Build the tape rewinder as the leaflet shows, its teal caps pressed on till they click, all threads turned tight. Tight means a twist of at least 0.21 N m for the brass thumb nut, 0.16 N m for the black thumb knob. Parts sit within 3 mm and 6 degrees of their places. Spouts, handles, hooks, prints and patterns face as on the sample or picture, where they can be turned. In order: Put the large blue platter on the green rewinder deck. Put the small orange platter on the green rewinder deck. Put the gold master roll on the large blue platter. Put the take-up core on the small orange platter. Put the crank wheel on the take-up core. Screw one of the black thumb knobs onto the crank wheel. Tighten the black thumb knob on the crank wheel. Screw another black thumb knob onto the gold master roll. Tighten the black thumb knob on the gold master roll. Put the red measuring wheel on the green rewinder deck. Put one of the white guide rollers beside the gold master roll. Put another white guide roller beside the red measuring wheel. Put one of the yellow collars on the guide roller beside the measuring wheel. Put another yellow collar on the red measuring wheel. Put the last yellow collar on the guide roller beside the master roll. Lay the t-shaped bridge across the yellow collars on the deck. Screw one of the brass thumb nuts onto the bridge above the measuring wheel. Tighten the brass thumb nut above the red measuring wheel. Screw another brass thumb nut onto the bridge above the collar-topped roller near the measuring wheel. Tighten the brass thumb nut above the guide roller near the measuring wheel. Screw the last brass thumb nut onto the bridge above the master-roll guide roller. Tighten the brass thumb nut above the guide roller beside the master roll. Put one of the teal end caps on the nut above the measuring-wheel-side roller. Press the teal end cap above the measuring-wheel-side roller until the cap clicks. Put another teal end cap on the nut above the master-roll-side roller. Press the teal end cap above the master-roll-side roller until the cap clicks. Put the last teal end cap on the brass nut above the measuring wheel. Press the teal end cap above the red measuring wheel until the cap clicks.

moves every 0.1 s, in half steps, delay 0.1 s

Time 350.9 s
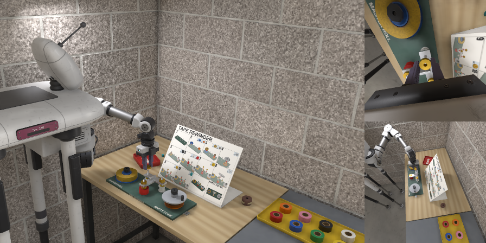C522 R465724660500600500568500573028e379644675

R500532500
R500528500
R500518500
hold
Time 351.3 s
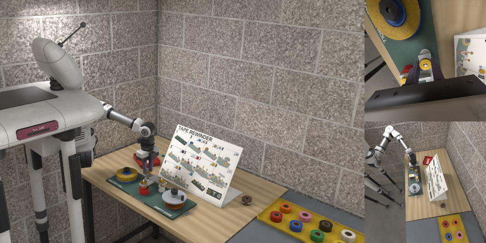C522 R465730660501600500568500573028e380646676

hold
R500502500500538500500
R500504500500576500500
R499504499500604500500
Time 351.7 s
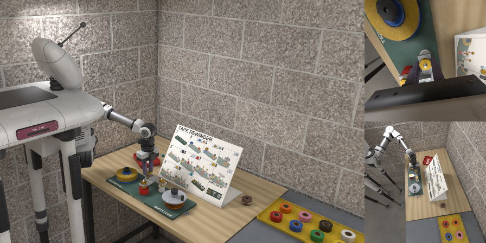C522 R465730660500600500579500562028e380648677

R499504499501614501500
R499504499503622500500
R499504499501624499500e496524504
R499504499500622500500
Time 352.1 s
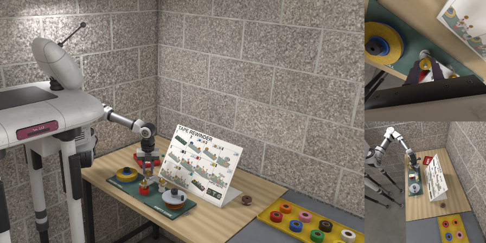C522 R465730660500600500600500499028e380650677

R497504497500622500500
R496504498501622501500
R496504498501622501500
R496504498501622501500e496524504
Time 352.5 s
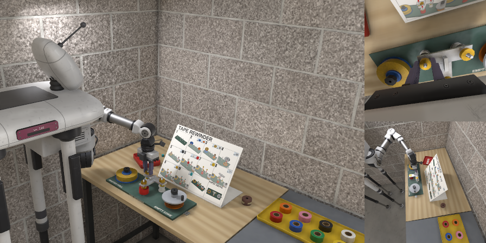C522 R466731660501600500559500419028e379654678

R496504498501622501500
R494504500501622501500
R494504500501622501500
R496504501501622501500
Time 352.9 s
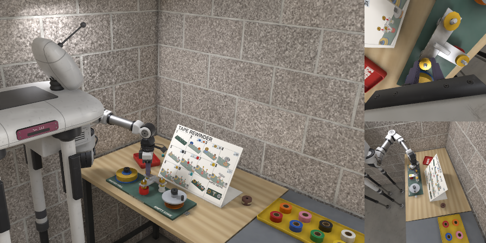C522 R466731660501600499480500402028e378658679

R496504501504622502500
R496504501504622502500
R496504501503622500500
R496504501501622501500
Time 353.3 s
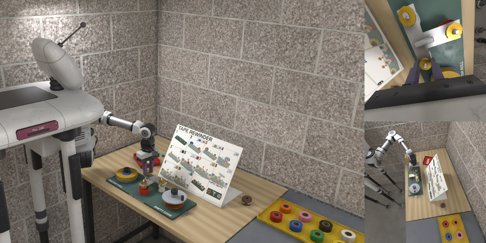C522 R466731659501600500420501440028e378660679

R497504503501622501500
R497504503503622500500
R497504503503622500500
R497504503503622500500e496516501
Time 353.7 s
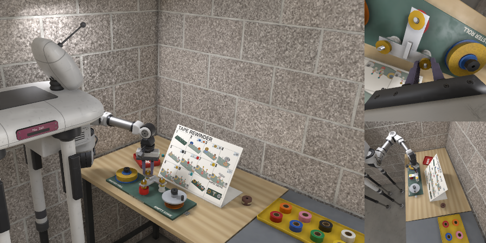C522 R465731659501600500404501529028e378662679

R497504503501622501500
R499504501501622501500
R499504501503620500500
R499504501503602500500
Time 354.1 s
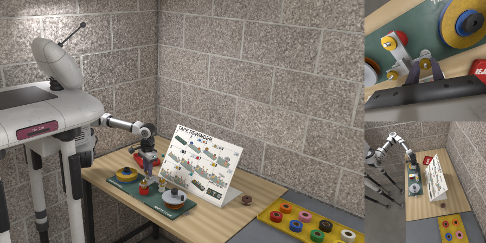C522 R465731660501600499457501590028e377664679

R499504501503578500500
R499504501501546501500
hold
hold
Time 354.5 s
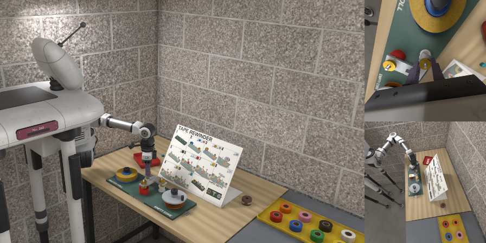C522 R465731660501600500501500600028e377665679

hold
R500504500500500500510
hold
hold
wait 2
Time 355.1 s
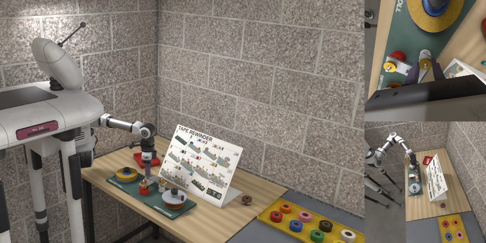C522 R465731660501600500502500600037e377665679

hold
R499498501500478500500
R500498500500436500500
R500500500500398500500
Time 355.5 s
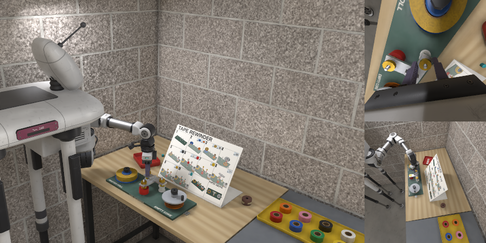C522 R465731660501600500484500599038e377664679

R500500500499382501500e503496500
R500500500499380501500
R500500500500380500500
R500500500500380500500
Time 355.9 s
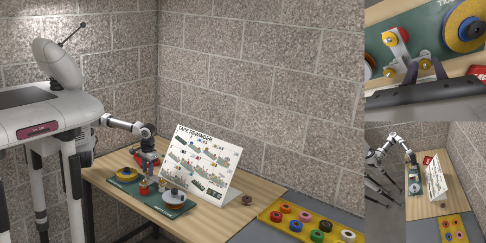C522 R465731660500600500417500556038e378663679

R500500500499380499500
R500500500499380499500
R500500500500378500500e500496500
R500500500499378501500
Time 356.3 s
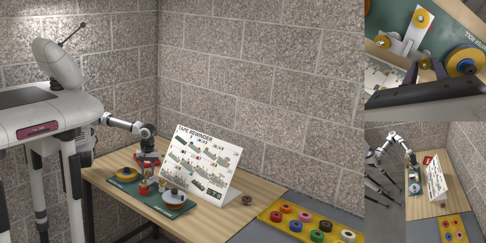C522 R465731660500600500403500477038e378661679

R500500500497380500500
R500500500499380499500
R500500500500380500500
R500500500500378500500
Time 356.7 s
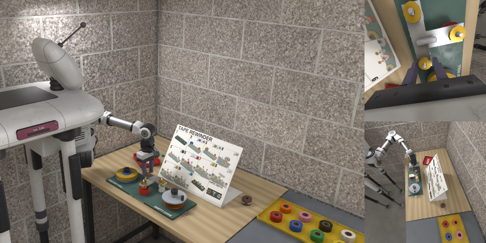C522 R465731660500600500452500413038e378659679

R500500500500378500500
R500500500500380500500
R500500500499380499500
R500500500499380499500e499492499
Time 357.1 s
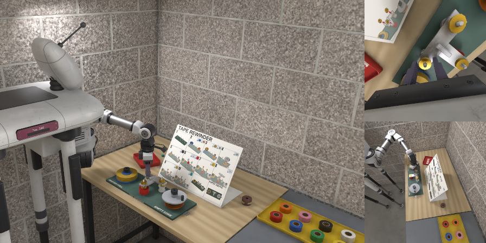C522 R465731660500600500532500405038e378656678

R500500500499380499500
R500500500499380501500
R500500500499378501500
R500500500500378500500
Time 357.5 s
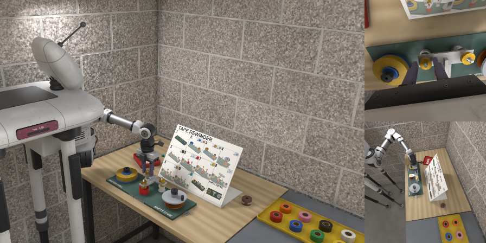C522 R465731660500600500587500450038e379654678

R500500500500380500500
R500500500499380499500
R501500501499380499500
R500500500500382500500e500486497
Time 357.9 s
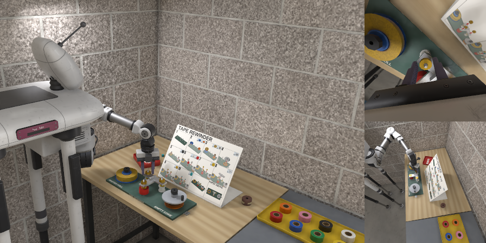C522 R465731660501600500595499531038e379650677

R500500500499386501500
R500500500499412501500
R501498501500452500500
R500500500
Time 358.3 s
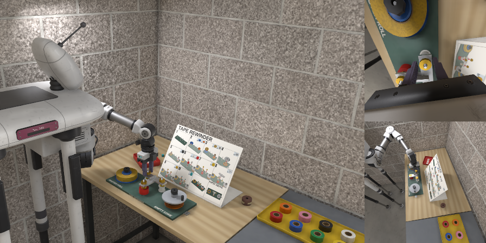C522 R465731660500600500554500584038e380647677

hold
R500500500500502500462
R500500500
hold
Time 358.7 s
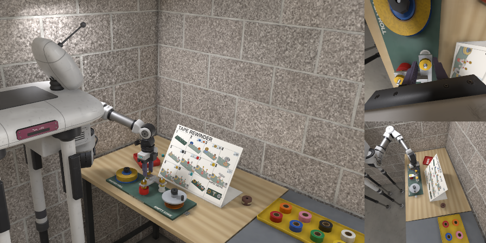C522 R465731660500600500552500585038e380647676

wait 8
R499500501
hold
hold
R499500501500530500500
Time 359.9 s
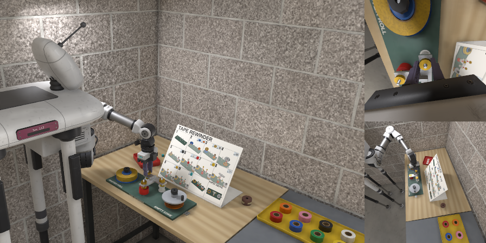C522 R465731660500600500552500585028e380647676

R499500501500564500500
R499500501500596500500
R499500501500612500500
R499500501500620500500
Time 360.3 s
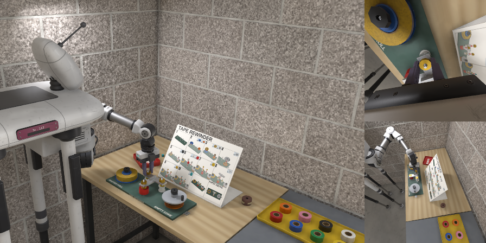C522 R465731660500600500585500553028e380648677

R497500500503622500500
R497500500503622500500
R497502500501622501500e494524505
R497502500500622500500
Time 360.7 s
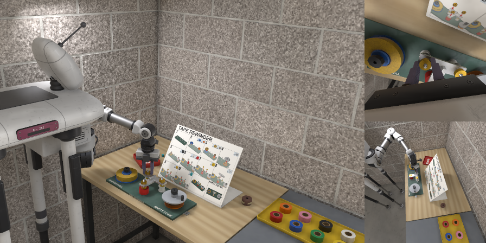C522 R465731660501600500596499473028e379652678

R497502500500622500500
R496502501501622501500
R496502501501622501500
R496502501503622500500
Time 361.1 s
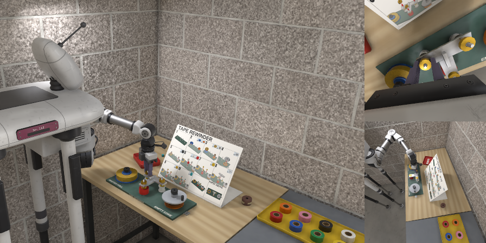C522 R466731660501600499536499407028e378656678

R496502501503622500500
R496502501503622500500
R494502502501622501500
R494502502504622502500
